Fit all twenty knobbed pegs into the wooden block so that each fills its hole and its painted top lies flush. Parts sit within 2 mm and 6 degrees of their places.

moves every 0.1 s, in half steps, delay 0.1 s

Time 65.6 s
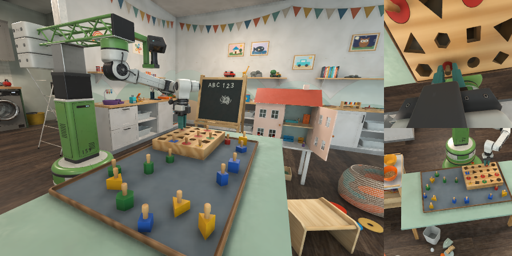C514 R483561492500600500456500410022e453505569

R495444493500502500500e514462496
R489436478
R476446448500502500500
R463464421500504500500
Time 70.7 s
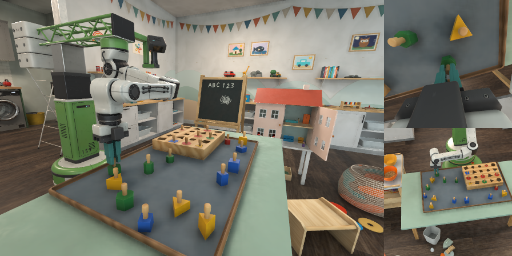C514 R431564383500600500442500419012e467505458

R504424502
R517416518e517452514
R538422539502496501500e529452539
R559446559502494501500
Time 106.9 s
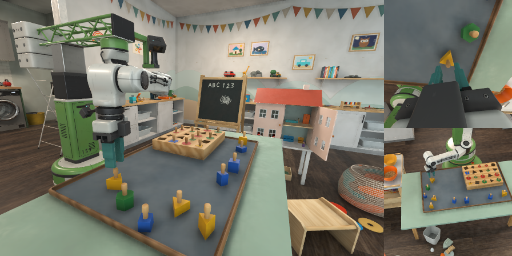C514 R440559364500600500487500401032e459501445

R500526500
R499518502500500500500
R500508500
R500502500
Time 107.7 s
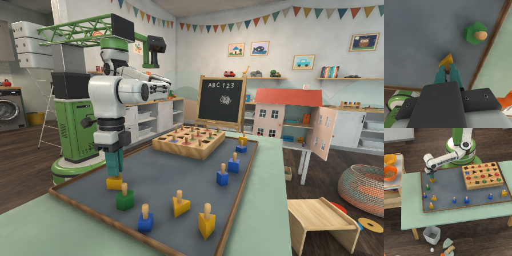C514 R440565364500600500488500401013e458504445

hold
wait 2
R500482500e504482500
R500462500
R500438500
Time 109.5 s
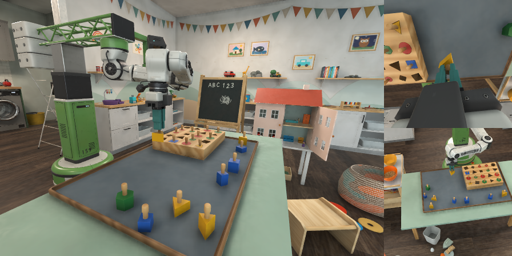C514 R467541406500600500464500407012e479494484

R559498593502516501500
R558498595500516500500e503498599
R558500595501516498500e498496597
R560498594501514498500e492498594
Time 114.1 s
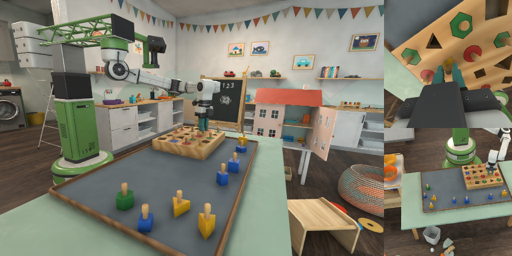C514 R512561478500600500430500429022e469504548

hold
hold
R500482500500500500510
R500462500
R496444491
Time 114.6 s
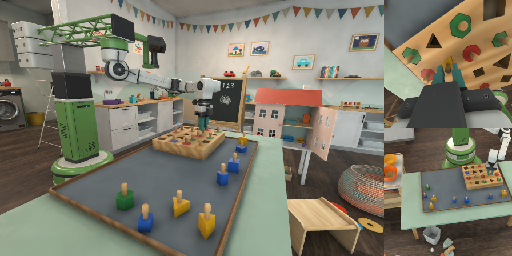C514 R512559477500600500430500429022e469504548

R490436476500498500500e513466489
R479446447500496500500e523470467
R466464420500494500500e528482449
R459482405e530490437
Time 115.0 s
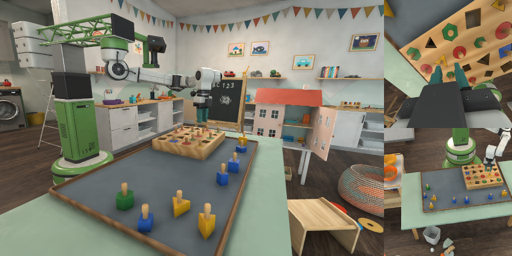C514 R509547469500600500431500427032e472498545

R456492401500496500500
R455500398500494500500
R457500399500494500500
R457500399500494500500e520498413
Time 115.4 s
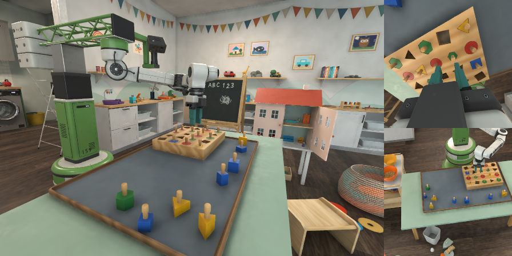C514 R499546448500600500434500425032e478497529

R456500401e516492411
R456500401500496500500
R457498399498494499500
R457498399498494499500
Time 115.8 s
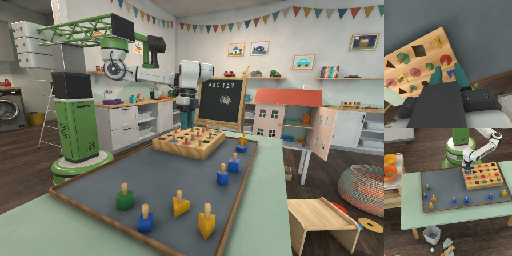C514 R489546426500600501437501422032e481496510

R456500401500496500500e496496407
R456500401500496500500e491492404
R457498399498494499500e485492406
R457500399498494499500e479494404
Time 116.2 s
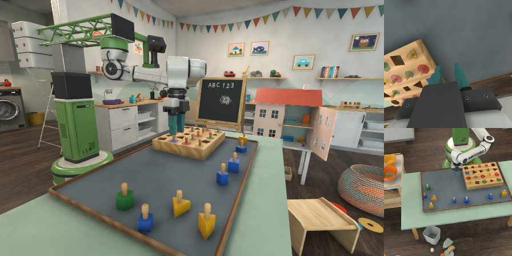C514 R480546405500600501440501420032e480496489

R457500399500496500500e472492401
R457498399500496500500e466490404
R456498401498496499500e460490406
R458500402498494499500e453492406
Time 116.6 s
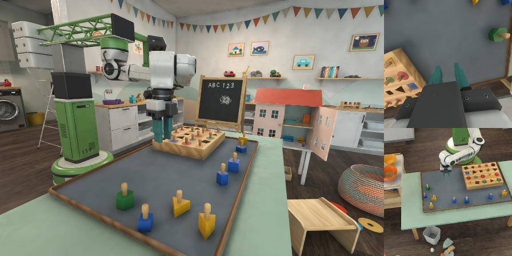C514 R471546383500600501443501418032e474494467

R459500400498494499500e444488401
R457498399498496499500
R456500401498496499500
R461506408500494500500
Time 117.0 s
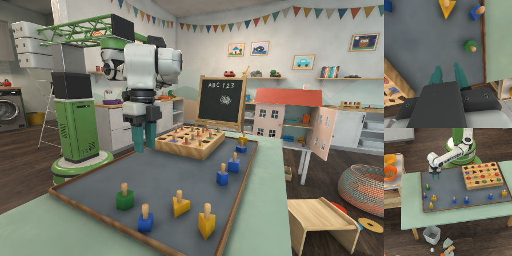C514 R461546362500600501446500416032e462491446

R466512420500494500500
R473518440498496499500
R484522459498496499500
R495520479498496499500
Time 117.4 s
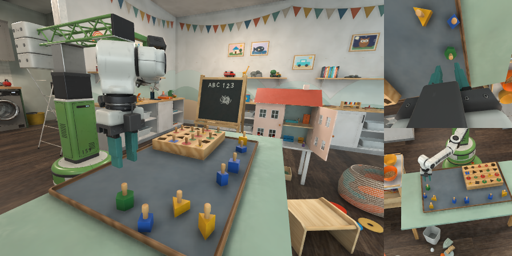C514 R454549346500600501449501414032e443490429

R498514492
R501508498
hold
hold
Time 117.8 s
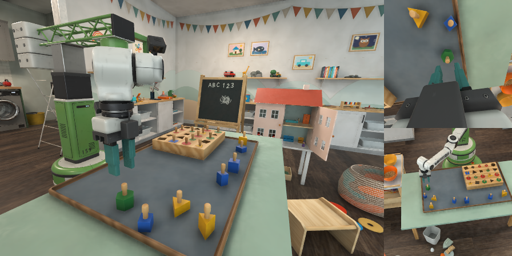C514 R453552344500600500451500413032e438490425

R500500500500498500500
hold
R500498500
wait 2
R500514500
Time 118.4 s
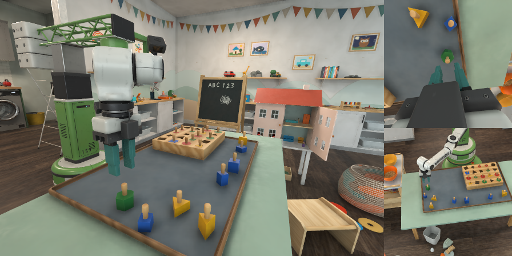C514 R453552344500600500451500413032e438490425

R502528501
R501536503
R502534501
R500534500
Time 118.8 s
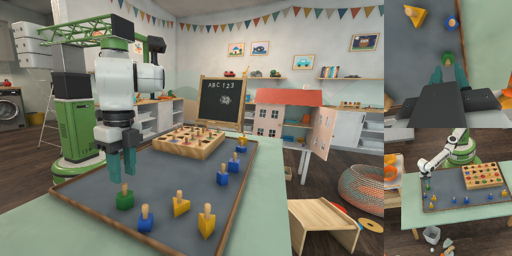C514 R454558345500600500451500413032e438493425

R500532500500500500484
R502524501
R500518500
hold
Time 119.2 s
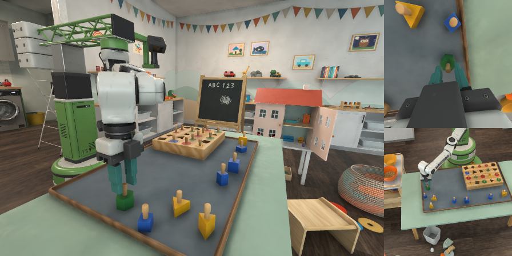C514 R454564345500600500451500413032e436496424

hold
hold
R500500500500500500484
hold
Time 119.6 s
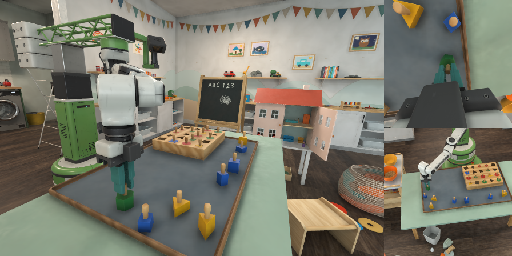C514 R454565344500600500451500413013e435497424

hold
hold
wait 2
R499482502
R499462502
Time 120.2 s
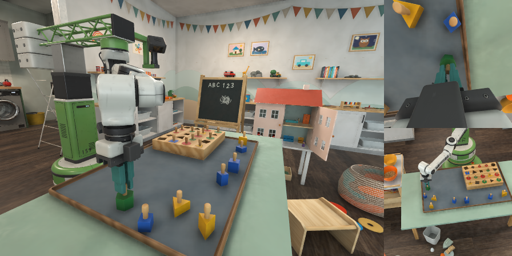C514 R454565344500600500451500413012e435496424

R502438501
R503424504
R505416525e554462534
R511422551500498500500
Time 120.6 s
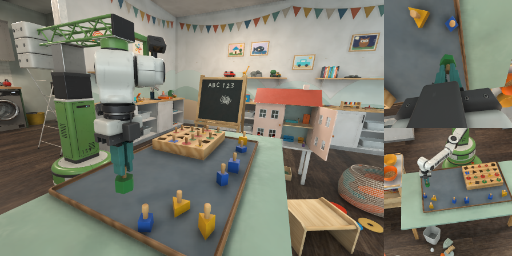C514 R454551345500600500451500413012e439492426

R518448580
R519472599
R521490607502498501500
R523496608e573512601
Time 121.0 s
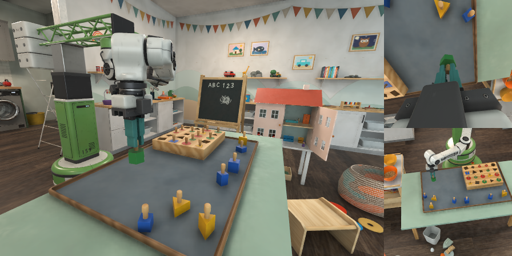C514 R458541363501600500452500412012e459489443

R520500609502498501500
R522500610
R521502607501498503500
R523500608e538512602
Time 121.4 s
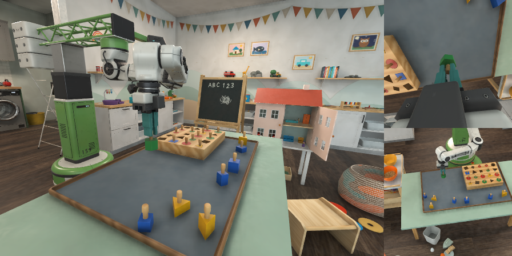C514 R463541386501600500454500411012e473492464

R521500607502498501500e530510603
R521500607e523512604
R521502607502498501500e518506605
R523500608e515480611
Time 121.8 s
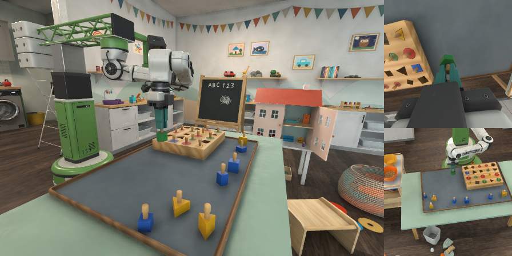C514 R468541409501600500455500411012e480495486

R523500608e508478611
R523500608500498500500e498494608
R521500607e491504613
R521498607e484502610
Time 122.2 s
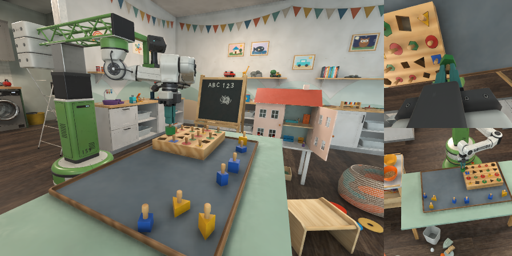C514 R473541432501600500456500410012e482493510

R522498605502498501500e477506606
R522500605e469504606
R522500605502498501500e464500603
R522500605
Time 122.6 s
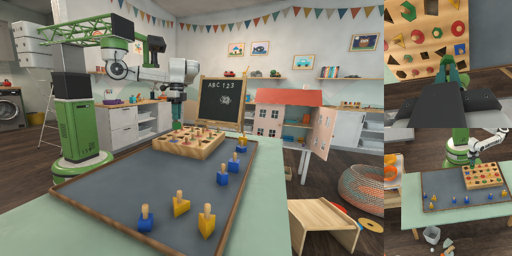C514 R478541455500600500457500410012e477494534

R522498605500498500500
R521498607500498500500
R521500607
R521500605500498500500
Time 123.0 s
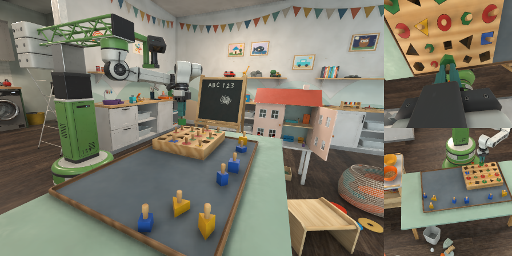C514 R483541478500600500458500409012e466495555

R522502605
R522508601502498501500
R518522585502498501500e445500552
R513534564e458498536
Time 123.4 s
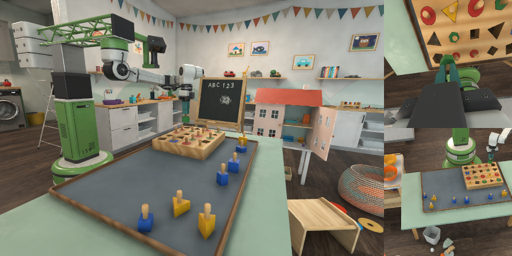C514 R488543500500600500459500409012e452497571

R508534536e473512520
R502530513e486520508
R501522503e495512502
R500512500
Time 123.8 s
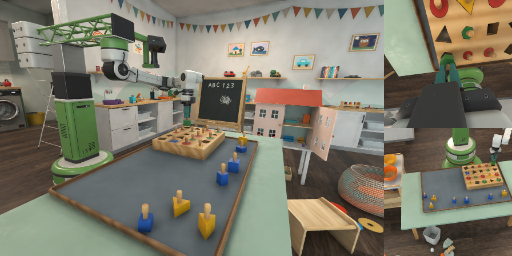C514 R489550507500600500459500409012e446499576

hold
hold
R500500500
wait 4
R500502500
R500506500
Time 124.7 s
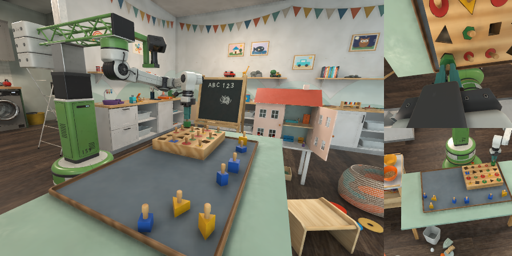C514 R489551507500600500459500409012e446500576

R500512500
R500518500
R500522500
R500526500
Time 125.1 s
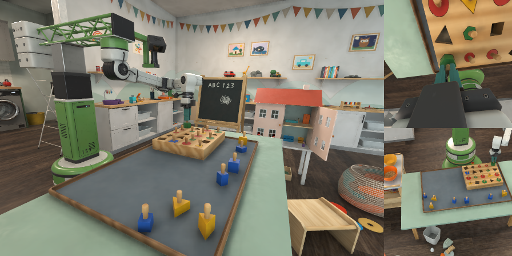C514 R489553507500600500459500409012e445501576

R500526500
R498526499
R500520500
R500514500
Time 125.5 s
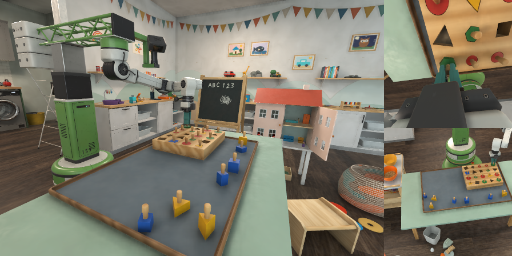C514 R489559507500600500459500409012e445505576

R500508500
hold
hold
R498502499500500500510
hold
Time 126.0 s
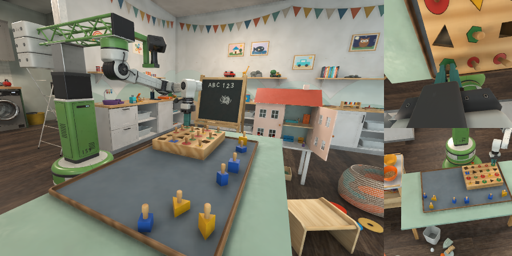C514 R490561507500600500459500409012e444506576

hold
hold
R500500500
hold
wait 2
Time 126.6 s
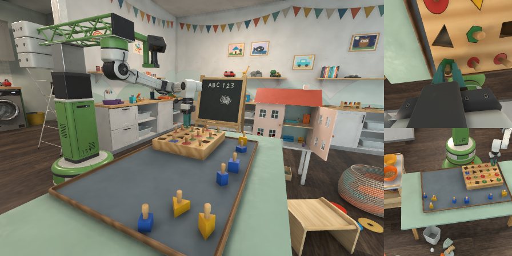C514 R489561507500600500459500409022e444506576

R500484500500500500510
R500468500
R500462500e507472504
R500464500
